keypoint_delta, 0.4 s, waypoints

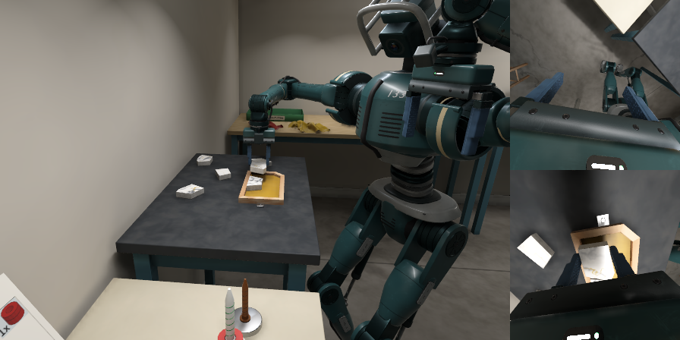R 17 376 1131, 0 100 0, 100 0 -4, 53. L 312 136 544, 0 100 0, -37 0 93, 110. Base. Camera 444, 0 34 94, 100 -1 0

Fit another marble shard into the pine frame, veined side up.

R500506501505500500496500501 L500500500 B500500500
